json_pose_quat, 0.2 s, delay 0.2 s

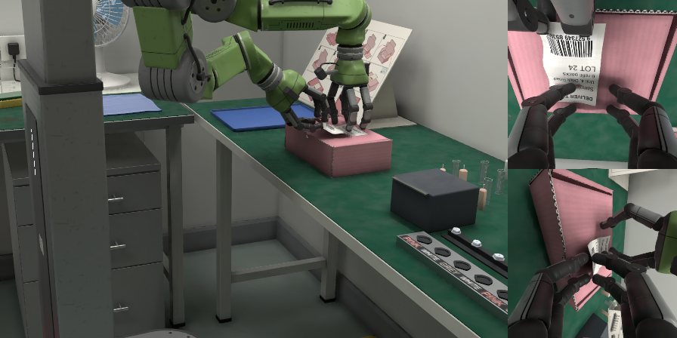R 446 -27 861, 77 0 -64, 64 -5 77, 4, tips 18 -13 145, 18 7 143, -18 7 144, -18 -11 146. L 543 -1 839, 3 -1 -100, 1 100 -1, 48, tips 19 31 146, 18 -32 147, -18 -33 147, -18 31 147. Base. Camera -348 -1409 1281, 40 86 -32, 91 -41 2
{"right": {"position": [0.446, -0.027, 0.861], "rotation": [0.294, 0.657, 0.622, 0.307], "gripper": 0.004, "thumb": [0.018, -0.013, 0.145], "index": [0.018, 0.007, 0.143], "middle": [-0.018, 0.007, 0.144], "ring": [-0.018, -0.011, 0.146]}, "left": {"position": [0.543, -0.001, 0.839], "rotation": [0.017, 0.005, 1.000, -0.007], "gripper": 0.048, "thumb": [0.019, 0.031, 0.146], "index": [0.018, -0.032, 0.147], "middle": [-0.018, -0.033, 0.147], "ring": [-0.018, 0.031, 0.147]}, "base": [0.000, 0.000, 0.000]}

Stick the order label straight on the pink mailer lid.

{"right": {"position": [0.429, -0.027, 0.863], "rotation": [0.294, 0.658, 0.623, 0.304], "gripper": 0.021, "thumb": [0.018, -0.019, 0.147], "index": [0.018, 0.019, 0.147], "middle": [-0.018, 0.018, 0.147], "ring": [-0.018, -0.019, 0.147]}, "left": {"position": [0.538, 0.001, 0.823], "rotation": [0.011, 0.003, 1.000, 0.000], "gripper": 0.054, "index": [0.018, -0.039, 0.149], "middle": [-0.018, -0.032, 0.146], "ring": [-0.018, 0.032, 0.148]}}
